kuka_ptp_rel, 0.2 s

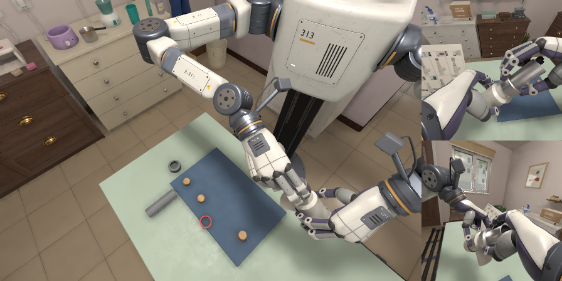R joints 89 36 -91 116 44 -24 81, 500 96 1122, -1 69 -72, 75 49 45, 40, tips 14 18 124, 25 73 125, 7 74 125, -10 42 56, -22 41 51. L joints 52 53 -37 121 73 -78 64, 501 147 1075, -16 -53 -83, -99 5 16, 44, tips 12 -17 124, 25 -76 126, 6 -77 126, -10 -42 56, -22 -41 51. Torso joints 717. Base. Camera 720 55 1529, -44 -35 -83, -57 82 -4

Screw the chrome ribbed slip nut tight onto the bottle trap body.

R: PTP_REL {A1 -1.22, A2 -4.27, A3 5.57, A4 2.11, A5 2.36, A6 -21.56, A7 18.22}
R: GRIP(25.8)
R: SET_thumb({thumb_x 1.7, thumb_y 0.7, thumb_z -0.1})
R: SET_ring({ring_x 0.1, ring_y 0.7, ring_z -0.9})
R: SET_little({little_x -0.4, little_y 1.0, little_z 0.1})
L: PTP_REL {A1 -0.03, A2 -0.04, A3 -0.04, A4 -0.05, A5 -0.06, A6 0.03, A7 -0.03}
L: GRIP(29.1)
